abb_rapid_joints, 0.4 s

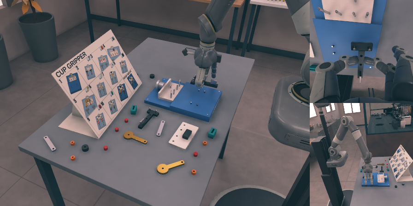R joints 6 30 -21 124 12 35 37, 455 -183 83, -1 0 -100, 2 -100 0, 11, tips 0 -19 157, 30 95 176, 0 15 160, -30 95 177. Torso joints 829. Base. Camera 228 822 750, 33 -72 -61, -91 -42 0
MoveAbsJ [6.3,29.7,-21.0,123.9,12.0,34.9,36.9], vmax, fine, tool0;
g_MoveTo 11.3;
Set_thumb [0.0,-19.2,157.5];
Set_index [30.3,95.3,176.0];
Set_middle [0.0,15.3,159.7];
Set_ring [-30.3,94.7,176.6];
Set_torso [829.3];
Set_base [0.0,0.0,0.0];

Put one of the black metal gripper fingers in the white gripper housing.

MoveAbsJ [8.9,34.0,-18.9,123.6,16.3,30.0,36.4], vmax, fine, tool0;
g_MoveTo 0.0;
Set_thumb [0.0,-15.0,155.5];
Set_index [30.3,95.4,176.0];
Set_middle [0.0,9.5,156.8];
Set_ring [-30.3,94.6,176.7];
